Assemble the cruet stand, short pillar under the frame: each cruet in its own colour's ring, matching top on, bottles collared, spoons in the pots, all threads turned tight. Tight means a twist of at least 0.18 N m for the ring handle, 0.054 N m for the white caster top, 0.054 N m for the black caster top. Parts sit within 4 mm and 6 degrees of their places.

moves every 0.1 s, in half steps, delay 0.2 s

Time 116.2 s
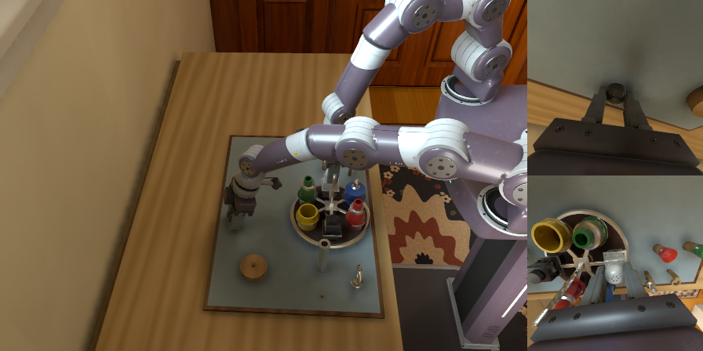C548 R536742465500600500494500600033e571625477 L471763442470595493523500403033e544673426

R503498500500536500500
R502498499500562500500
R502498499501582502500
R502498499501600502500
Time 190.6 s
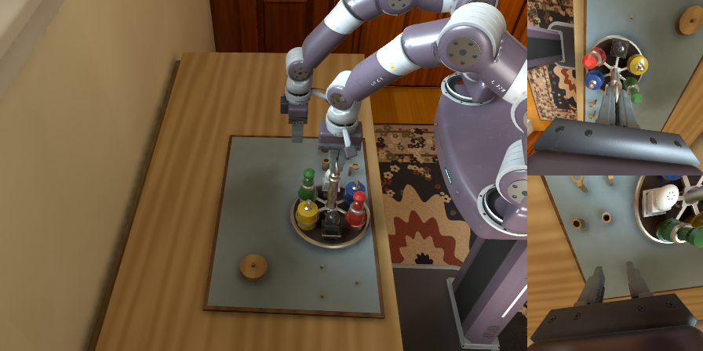C548 R514730492499600500497500400040e565624493 L537715447501600500400501506029e581609422

hold
hold
L502484499500502500500
L503468500500500500500
L503454500
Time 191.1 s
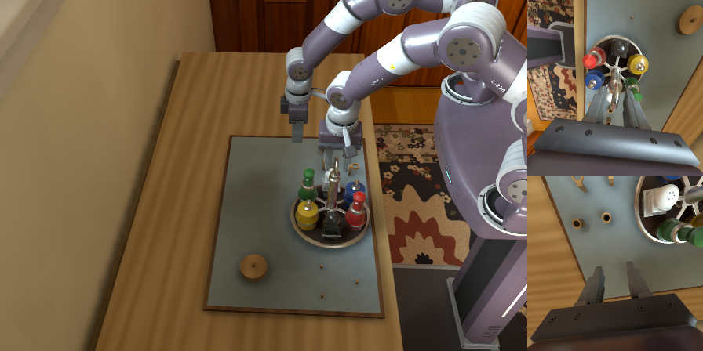C548 R514730492499600500497500400040e565624493 L537714447501600500400501506032e581609422

L502450496500498500500
L503462482500490500500
L504478463500478500500
L503490436500462500500
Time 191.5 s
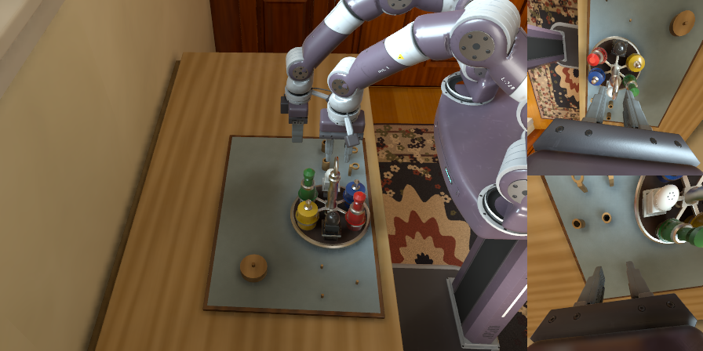C548 R514730492499600500497500400040e565624493 L538705446500600500400500503032e585605419

L503494411500446500518
L504498392500436500500
L504502387497432500500
L503508395497438500500
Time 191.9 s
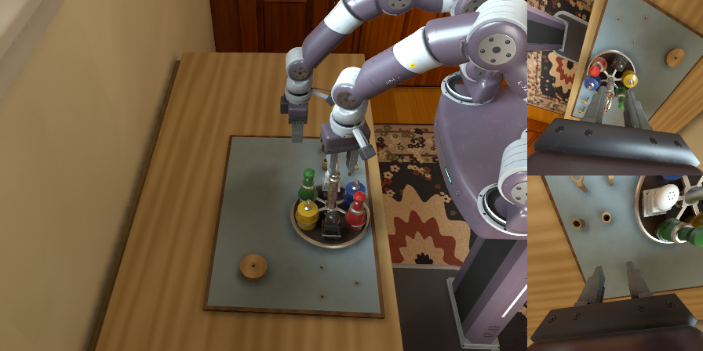C548 R514730492499600500497500400040e565624493 L538704429500600501405501468050e588602411

L504514412497448500500
L504516441498464501500
L502516468498480501500
L503512488
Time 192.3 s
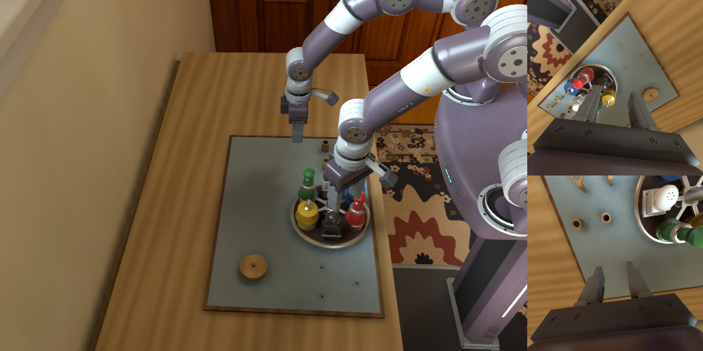C548 R514730492499600500497500400040e565624493 L539706411500600501424501435050e589601404

L503504498499498498500
hold
hold
hold
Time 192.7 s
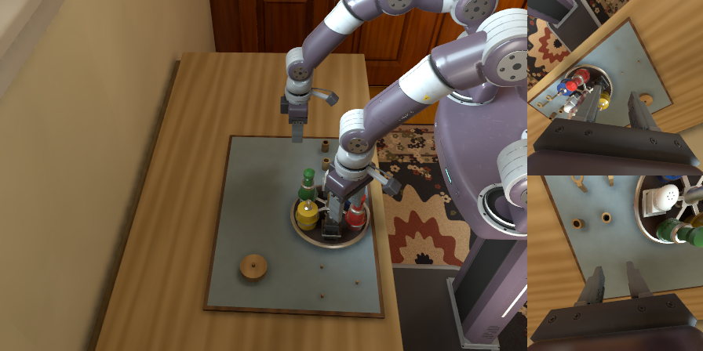C548 R514730492499600500497500400040e565624493 L539708410501600500426501432050e588602404

hold
hold
hold
hold
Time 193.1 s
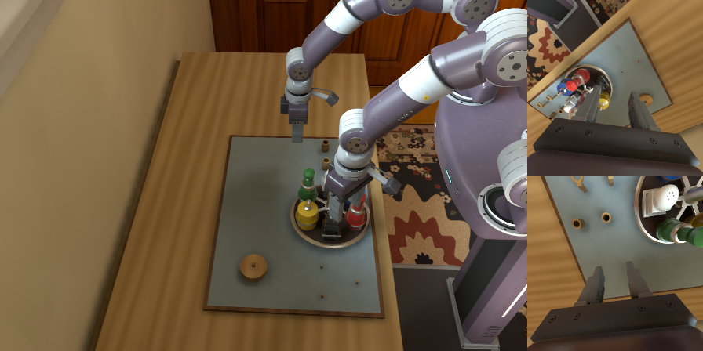C548 R514730492499600500497500400040e565624493 L539708410501600500426501432050e588602404

hold
hold
hold
hold
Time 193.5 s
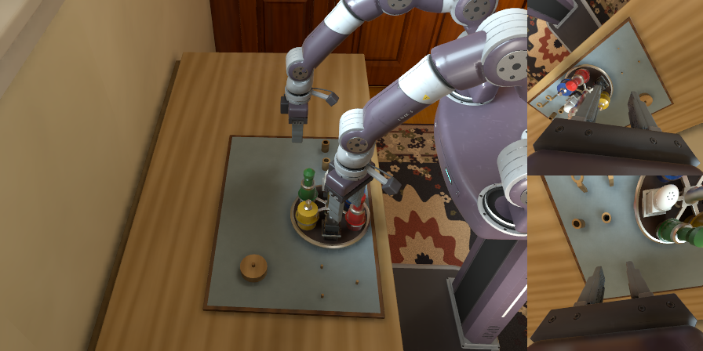C548 R514730492499600500497500400040e565624493 L539708410501600500426501432050e588602404

done
